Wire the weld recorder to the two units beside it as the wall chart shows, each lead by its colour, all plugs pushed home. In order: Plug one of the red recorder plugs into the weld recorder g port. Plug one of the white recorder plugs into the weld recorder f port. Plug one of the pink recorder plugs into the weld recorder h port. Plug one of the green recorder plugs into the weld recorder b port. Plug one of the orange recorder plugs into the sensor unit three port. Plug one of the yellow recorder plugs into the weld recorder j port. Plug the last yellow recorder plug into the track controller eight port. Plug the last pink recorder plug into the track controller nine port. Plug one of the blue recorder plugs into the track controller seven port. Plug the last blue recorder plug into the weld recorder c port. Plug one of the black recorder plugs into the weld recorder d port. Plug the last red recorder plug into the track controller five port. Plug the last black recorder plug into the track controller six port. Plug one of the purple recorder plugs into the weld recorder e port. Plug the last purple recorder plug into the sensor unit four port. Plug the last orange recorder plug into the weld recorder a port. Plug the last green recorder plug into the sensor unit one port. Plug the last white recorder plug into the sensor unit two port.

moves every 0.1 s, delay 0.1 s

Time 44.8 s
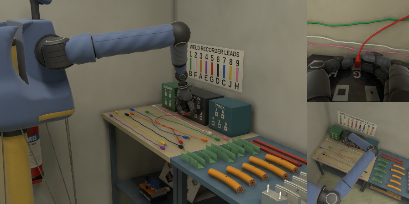C515 R549672819517597515445497583024t500476660i515522660m485523660e524538710

R475482487m500499500
R473477483e501486483
R482474471499501501500e501482474
R495475458e502484461
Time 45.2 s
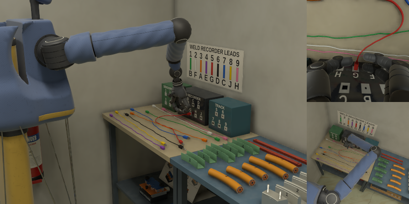C515 R540665813517597515445497583024t500476659i515523660m485522660e525534704

R514484449498502501500e503492453
R529492446498503501500e502497455
R537498445498503501500e501500455
R538498446498503501500e500502457
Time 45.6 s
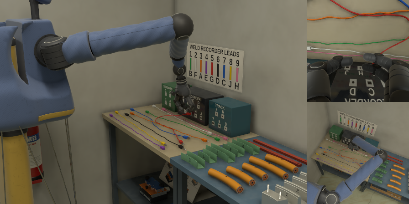C515 R547659792517598513448498585024t500476659i515523660m485522660e525528685

R537497446498503501500e499503460
R536497447498503501500e497501460
R536498446498503500500
R536498448e497515460
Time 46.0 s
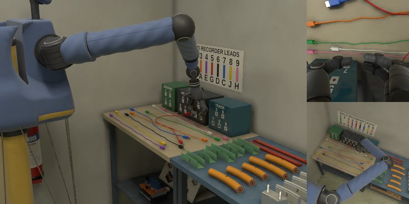C515 R563659769515598510451498587024t500476659i515523660m485522660e524528667

R533503451498502500500e498521464
R528510458498502500500e498518474
R519515472499502500500e500514489
R509517485
